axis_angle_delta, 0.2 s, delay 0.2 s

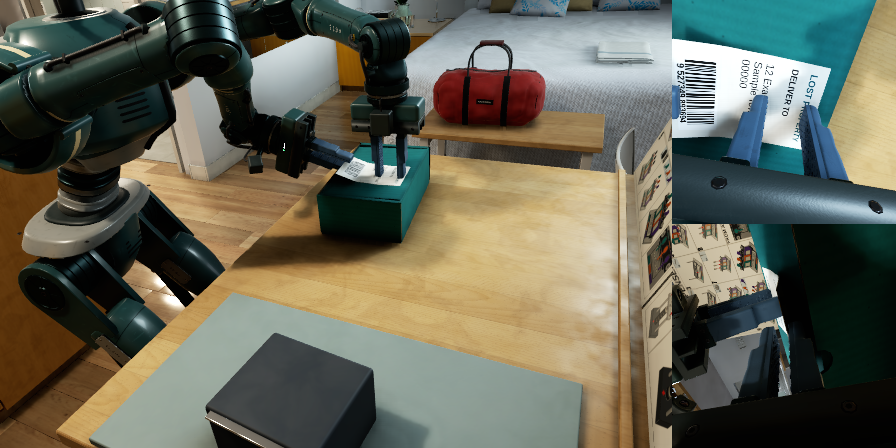R 475 -14 93, 94 -17 -30, -29 6 -96, 10. L 557 -34 88, 1 1 -100, 98 -19 1, 28. Base. Camera 637 -813 450, -20 84 -51, 98 18 -8

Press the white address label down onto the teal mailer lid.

right position: -1.8 0.4 -0.1; rotation: 0.11 0.64 0.76 0.1
left position: 0.0 0.0 -0.3; rotation: 0.50 0.67 -0.56 0.2; gripper: 2.8
base: 0.0 0.0 0.0
